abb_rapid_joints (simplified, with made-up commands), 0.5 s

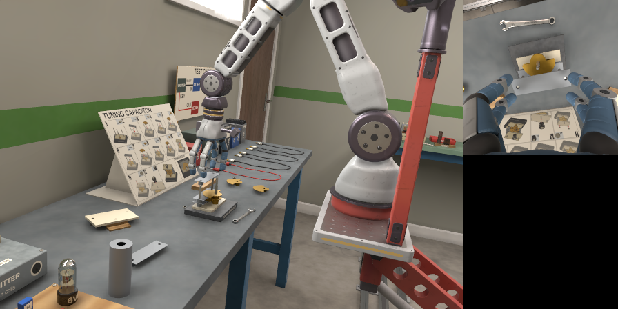R joints 2 23 123 0 33 -82, 691 -13 130, 1 0 -100, 18 98 1, 89, tips 19 -53 147, 18 53 147, -18 52 146, -18 -52 146. Torso joints 482. Base. Camera 281 1070 442, 29 -93 -22, -94 -32 9
MoveAbsJ [1.8,23.4,123.5,0.4,32.6,-82.0], v10, fine, tool0;
g_MoveTo 89.1;
Set_thumb [18.7,-52.6,146.7];
Set_index [18.4,52.6,146.8];
Set_middle [-18.4,52.5,146.4];
Set_ring [-18.4,-52.4,146.5];
Set_torso [481.6];
Set_base [0.0,0.0,0.0];

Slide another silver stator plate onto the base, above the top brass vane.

MoveAbsJ [1.8,25.6,123.9,0.2,30.0,-91.2], v40, fine, tool0;
g_MoveTo 89.8;
Set_thumb [18.7,-52.8,146.7];
Set_index [18.4,53.0,146.8];
Set_middle [-18.4,52.9,146.4];
Set_ring [-18.4,-52.8,146.4];
Set_base [0.0,-0.1,0.0];
